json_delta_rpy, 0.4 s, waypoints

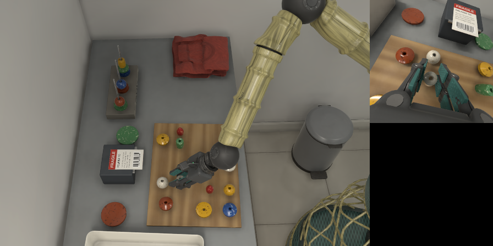R 815 69 58, 60 8 -79, 13 -99 0, 29. Base. Camera 688 596 1234, 10 -54 -84, -98 -18 -1

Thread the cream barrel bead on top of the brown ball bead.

{"arm": {"position": {"x": 33.7, "y": -31.9, "z": 71.7}, "rotation": {"roll": 0.0, "pitch": -0.1, "yaw": -0.8}, "grip": 0.21}, "base": {"forward": 0.2, "left": 0.0, "turn_left": 0.0}}
